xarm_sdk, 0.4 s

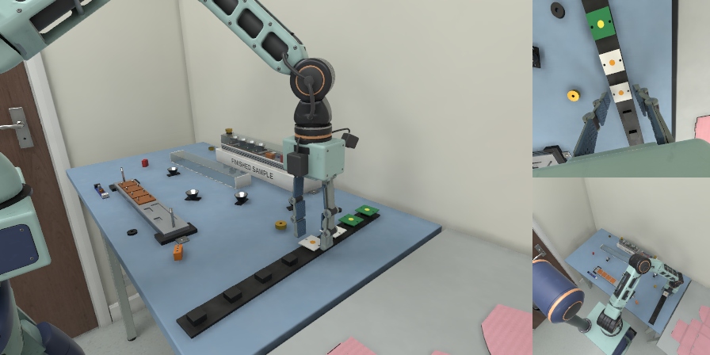R 502 -207 42, 0 0 -100, 5 -100 0, 53. Base. Camera 97 -579 355, 59 73 -34, 77 -64 -4
arm.set_servo_cartesian([501.6, -207.5, 42.3, 180.0, -0.2, 2.7])
arm.set_gripper_position(327)
base.move(0.0, 0.0, 0.0)

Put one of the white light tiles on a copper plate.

arm.set_servo_cartesian([502.5, -207.5, 34.5, 180.0, -0.3, 2.8])
